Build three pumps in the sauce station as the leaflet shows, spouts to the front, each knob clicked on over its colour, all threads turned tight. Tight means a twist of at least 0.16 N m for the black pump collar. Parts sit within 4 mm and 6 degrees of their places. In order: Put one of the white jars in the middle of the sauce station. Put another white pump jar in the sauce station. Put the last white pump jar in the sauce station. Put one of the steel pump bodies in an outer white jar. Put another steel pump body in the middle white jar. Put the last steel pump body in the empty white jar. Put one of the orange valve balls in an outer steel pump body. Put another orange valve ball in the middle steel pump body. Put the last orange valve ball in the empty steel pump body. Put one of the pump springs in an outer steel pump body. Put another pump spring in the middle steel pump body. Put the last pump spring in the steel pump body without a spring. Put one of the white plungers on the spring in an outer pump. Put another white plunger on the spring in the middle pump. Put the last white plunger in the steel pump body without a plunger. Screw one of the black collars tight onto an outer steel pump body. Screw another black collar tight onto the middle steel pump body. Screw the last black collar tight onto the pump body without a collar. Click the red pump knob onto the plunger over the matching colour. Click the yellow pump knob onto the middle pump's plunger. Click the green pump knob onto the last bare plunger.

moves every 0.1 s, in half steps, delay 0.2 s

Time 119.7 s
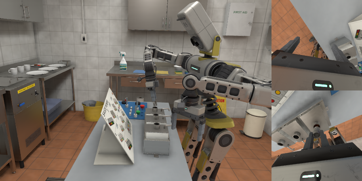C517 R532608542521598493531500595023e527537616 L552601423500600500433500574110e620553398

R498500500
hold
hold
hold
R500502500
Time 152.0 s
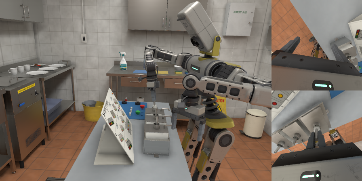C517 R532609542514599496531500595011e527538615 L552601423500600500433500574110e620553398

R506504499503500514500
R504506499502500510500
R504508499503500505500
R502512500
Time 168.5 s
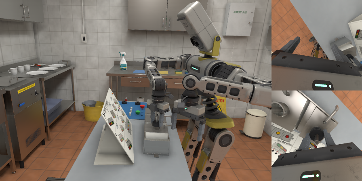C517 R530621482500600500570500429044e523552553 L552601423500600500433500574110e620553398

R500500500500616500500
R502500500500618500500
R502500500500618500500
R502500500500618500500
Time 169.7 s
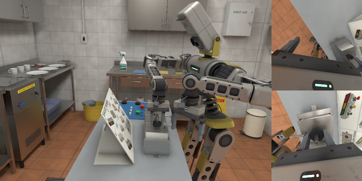C517 R531621482500600500401500512044e524548552 L552601423500600500433500574110e620553398

R502500500500618500500
R502500500500618500500
R502500500500618500500
R502500500500618500500e503484497
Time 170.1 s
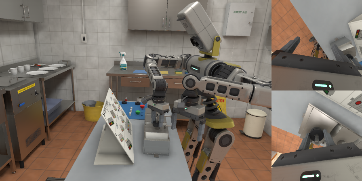C517 R531621482500600500447500585044e524547552 L552601423500600500433500574110e620553398

R502500500498618500500
R502500500500618500500
R502500500500618498500
R502500500498592500500
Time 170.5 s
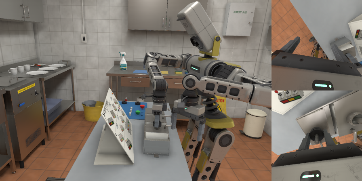C517 R531621482499600500532500595044e525544551 L552601423500600500433500574110e620553398

R500500500500544500500
R500500498500512500500
hold
hold
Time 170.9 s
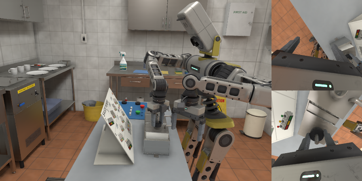C517 R531621482500600501582500557044e525542550 L552601423500600500433500574110e620553398

R500500500
R500500500498500500510
R500500500500500500509
hold
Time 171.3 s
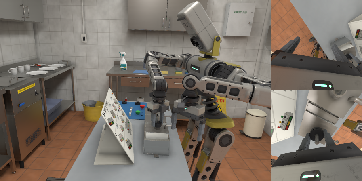C517 R531621482500600500583500556044e525542550 L552601423500600500433500574110e620553398

hold
R500500500500472500500
R500500500500426500500
R500500500500394500500
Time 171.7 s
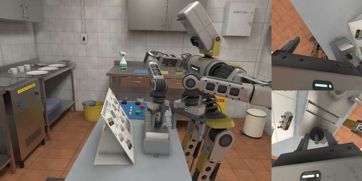C517 R531621482500600501581500558053e525542550 L552601423500600500433500574110e620553398

R500500500500384500500
R500500500500382500500
R498500500500382500500
R500500500500382500500
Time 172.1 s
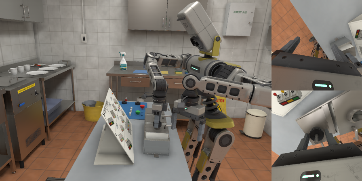C517 R531621482500600500517500599053e525544551 L552601423500600500433500574110e620553398

R500500500500382500500
R500500500500382500500
R500500500500382500500
R500500500500382500500
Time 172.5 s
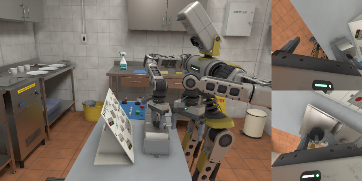C517 R531621482500600500434500575053e524547551 L552601423500600500433500574110e620553398

R500500500500382500500
R500500500500382500500
R500500500500382500500
R500500500500382500500
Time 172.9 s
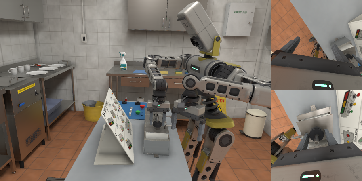C517 R531621482500600500400500496053e524549552 L552601423500600500433500574110e620553398

R500500500500382500500
R500500500500382500500
R500500500500382500500
R500502500500382500500
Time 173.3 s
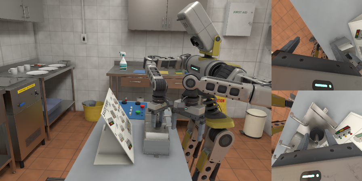C517 R531621482500600500450500414053e523550552 L552601423500600500433500574110e620553398

R500502500500382500500
R500500500500382500500
R500498500500382500500
R500500500500408500487
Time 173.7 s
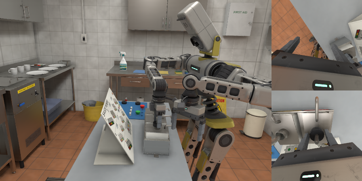C517 R531622482500600500525500403053e523551553 L552601423500600500433500574110e620553398

R500500500500456500500
hold
hold
R500500500500526500500
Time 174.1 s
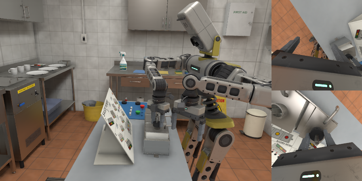C517 R531621482501600500571500429045e523552553 L552601423500600500433500574110e620553398

R500500500500574500493
R500500500500608500504e502490498
R500500500500616500500
R500500500500618500500
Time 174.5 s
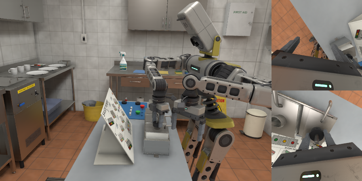C517 R531621482500600500541500409045e523552553 L552601423500600500433500574110e620553398

R500500500500618500500
R500500500500618500500
R500500500500618500500
R500500500500618500500
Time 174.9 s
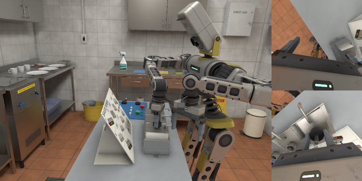C517 R531622482500600500455500411045e524550552 L552601423500600500433500574110e620553398

R500500500500618498500
R500500500500618498500
R500500502500618500500
R500500502500620500500e502488498
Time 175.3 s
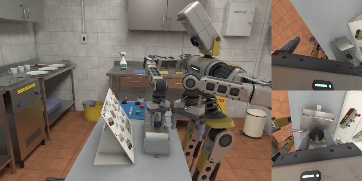C517 R531622482500600500402500479045e524550552 L552601423500600500433500574110e620553398

R500500500500620498500
R500500500500618498500
R500500500500618500500
R500500500498618500500
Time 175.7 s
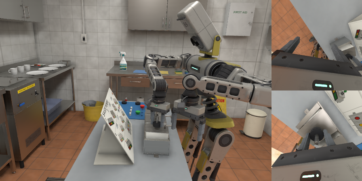C517 R531622482500600500422500563045e524548552 L552601423500600500433500574110e620553398

R500500500498618500500
R500500500500618500500
R500500498500618500500e503488497
R500500500498618500500
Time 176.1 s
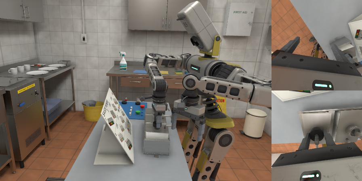C517 R531622482500600500500500600045e524546551 L552601423500600500433500574110e620553398

R500500500498618500500
R500500498498592500500
R500500498498544500500
hold
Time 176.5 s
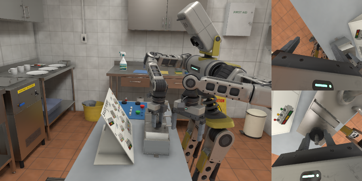C517 R531622482500600501576500565045e525544550 L552601423500600500433500574110e620553398

hold
R500500500500500500510
R500500500500500500508
hold
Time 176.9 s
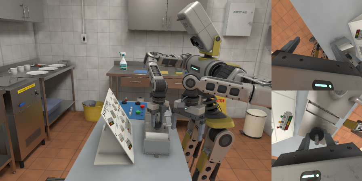C517 R531622482500600500582500557045e525544550 L552601423500600500433500574110e620553398

hold
R500500500500492502500
R500500500500452502500
R500500500500406500500
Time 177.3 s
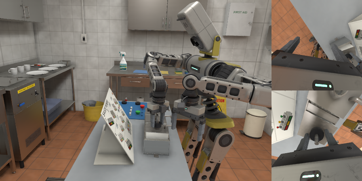C517 R531622482500600500581500558053e525544550 L552601423500600500433500574110e620553398

R500500500500386500500
R500500500500382500500
R500500500500382500500
R500500500500382500500
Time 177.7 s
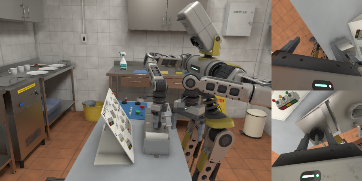C517 R531622482499600500527500596053e525545551 L552601423500600500433500574110e620553398

R500500500500382500500
R500500500500382500500
R500500500500382500500
R500500500500382500500
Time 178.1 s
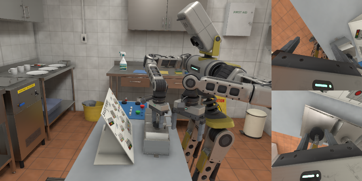C517 R531622482500600500442500582053e524547552 L552601423500600500433500574110e620553398

R500500500500382500500
R500500500500382500500
R500500500500382500500
R500500500500382500500
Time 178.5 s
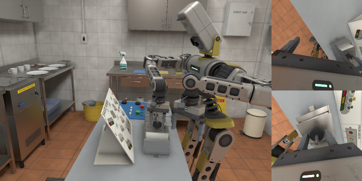C517 R531622482500600500400500507053e524549552 L552601423500600500433500574110e620553398

R500500500500382500500
R500500500498382500500
R500500500500382500500
R500500500500382500500
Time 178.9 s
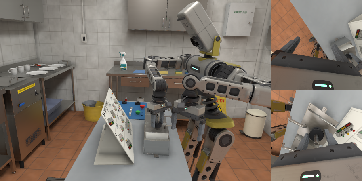C517 R531622482500600500432500427053e524550552 L552601423500600500433500574110e620553398

R500500500500382500500
R500500500500382502500
R500500500500382502500
R500500500500382500500
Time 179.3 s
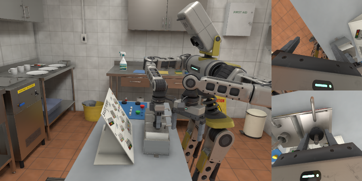C517 R531622482500600500514500401053e523552553 L552601423500600500433500574110e620553398

R500500500500382500500
R500500500500390500487
R500500500500432500500
R500500500500476500500
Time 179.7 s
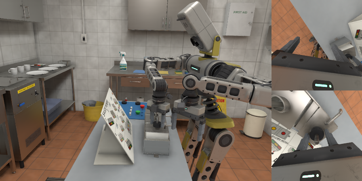C517 R531622482500600500586500448053e523552553 L552601423500600500433500574110e620553398

hold
R500500500500508500494
R500500500500550500500
R500502500500594500500e500492498
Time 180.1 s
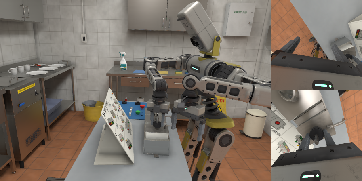C517 R531622482500600500594500466045e523553553 L552601423500600500433500574110e620553398

R500502500500614500500
R500502500500618500500
R500502500500618498500
R500502500500618498500
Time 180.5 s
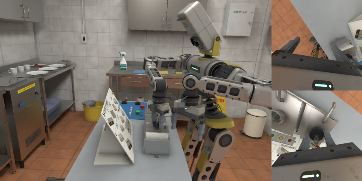C517 R531622482500600500551500414045e523551552 L552601423500600500433500574110e620553398

R500502500500618500500
R500502498500618500500
R500502498500618500500
R500500498498618500500
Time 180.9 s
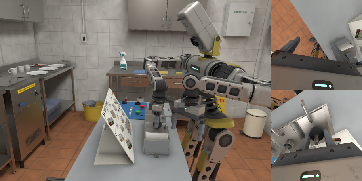C517 R531622483500600500465500406045e524551552 L552601423500600500433500574110e620553398

R500500498498618500500
R500500498500620500500e502486500
R500500500500620500500
R500500500500618500500
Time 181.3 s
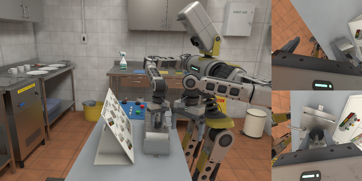C517 R531622482500600500405500468044e524550552 L552601423500600500433500574110e620553398

R500500500500618500500
R500500500500618500500
R500500500500618500500
R498500500500610500500
